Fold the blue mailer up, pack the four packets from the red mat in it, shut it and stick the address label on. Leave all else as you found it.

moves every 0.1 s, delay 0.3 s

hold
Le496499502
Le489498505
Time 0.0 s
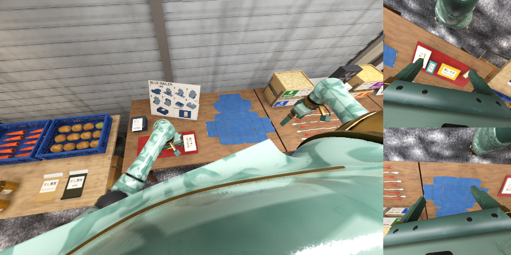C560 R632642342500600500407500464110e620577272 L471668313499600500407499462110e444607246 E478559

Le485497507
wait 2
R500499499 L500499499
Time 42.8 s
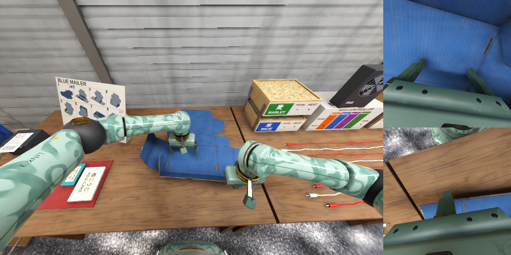C546 R542630292500600500400500501000e610580273 L488642340500600500400500508104e431565303 E500546

hold
R500500501
hold
hold
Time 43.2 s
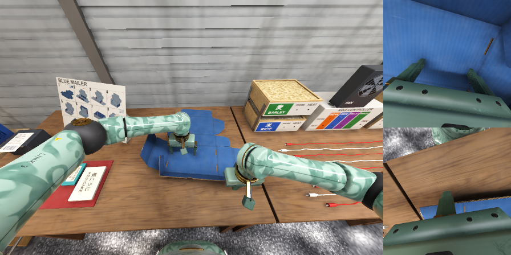C546 R542631292500600500400500501000e610580274 L488642341500600501400500508104e431565304 E500546

R500500502
hold
R499500502
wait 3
R501500511
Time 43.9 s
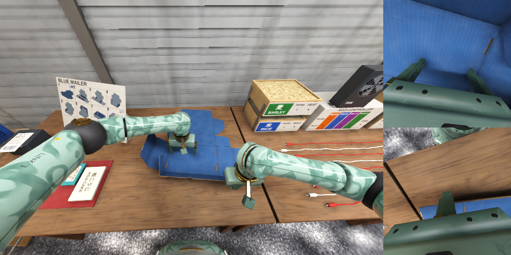C546 R541631292500600500400500501000e610580274 L488642341500600501400500508104e431565304 E500546

R503500522500501500500
R506500530500502500500e498499503
R508501534e497500503
R504501535500501500500e492500508
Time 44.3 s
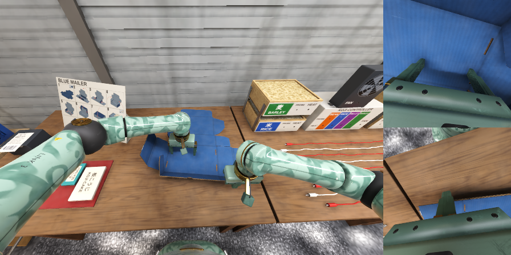C546 R542631296500600500400500501000e610580275 L488642341500600501400500508104e431565304 E500546

R497500534e487500513
R487500531500501499500e481502517
R481500527501502499500
R475500520501502500500
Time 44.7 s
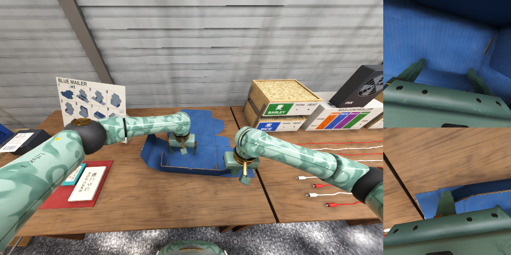C546 R543631310499600499400499503000e606579278 L488642341500600501400500508104e431565304 E500546

R472499513
R471498502500501500500
R472499492500501500500
R473503488500502501500
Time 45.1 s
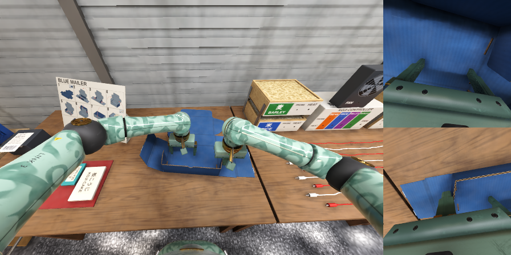C546 R533631318500600500400500505000e596580286 L488642341500600501400500508104e431565304 E500546

R474508488
R477513486
R482514487500501500500e487513496
R496504506
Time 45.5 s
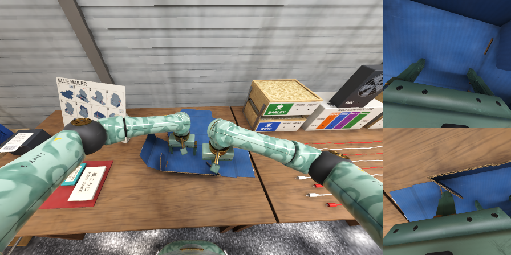C546 R522632314500600500400500507000e588581289 L488642341500600501400500508104e431565304 E500546

R511492529
R519487541
R522486542
R524486541
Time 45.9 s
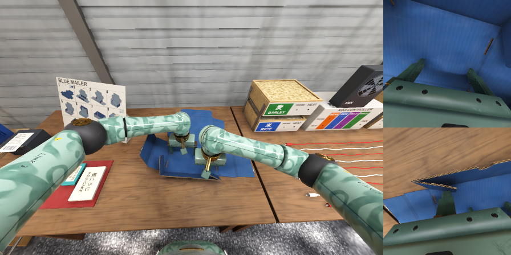C546 R520633317500600500400500508000e585583290 L488642341500600501400500508104e431565304 E500546

R527486541e504490505
R532491539e505494502
R537497536500500499500
R541500534
